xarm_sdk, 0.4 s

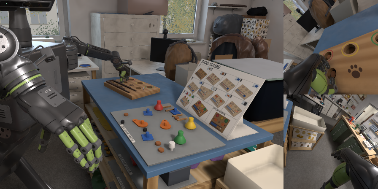R 374 -316 259, 0 0 -100, 100 0 0, 96, tips 15 -12 123, 21 106 124, 4 106 125, -13 107 122, -28 104 102. L 116 803 28, 0 0 -100, -20 -98 0, 16, tips 17 -25 107, 17 -69 108, 7 -43 74, -10 -40 66, -22 -40 59. Base. Camera 594 -638 526, -22 91 -36, 97 25 4
right.set_servo_cartesian([374.4, -316.0, 258.5, -180.0, 0.0, 90.0])
right.set_gripper_position(850)
right.move_thumb(14.9, -12.0, 123.1)
right.move_index(21.1, 105.6, 124.2)
right.move_middle(4.0, 106.3, 125.3)
right.move_ring(-12.5, 106.7, 121.6)
right.move_little(-28.1, 104.4, 102.2)
left.set_servo_cartesian([115.6, 803.2, 27.7, 179.9, -0.2, -11.3])
left.set_gripper_position(146)
left.move_thumb(17.2, -24.6, 106.8)
left.move_index(17.0, -69.0, 107.8)
left.move_middle(6.6, -43.1, 73.7)
left.move_ring(-9.8, -40.2, 65.9)
left.move_little(-21.9, -39.8, 59.1)
base.move(0.0, 0.0, 0.0)

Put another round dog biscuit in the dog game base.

right.set_servo_cartesian([374.4, -315.8, 258.5, -179.9, 0.0, 90.0])
left.set_servo_cartesian([134.1, 784.9, 62.4, 179.8, -0.2, -12.8])
left.set_gripper_position(169)
left.move_thumb(17.2, -22.6, 106.8)
left.move_index(17.0, -70.9, 107.8)
left.move_middle(6.6, -43.1, 73.6)
left.move_ring(-9.8, -40.2, 65.5)
left.move_little(-21.8, -39.3, 59.3)
base.move(0.0, 0.1, 0.0)
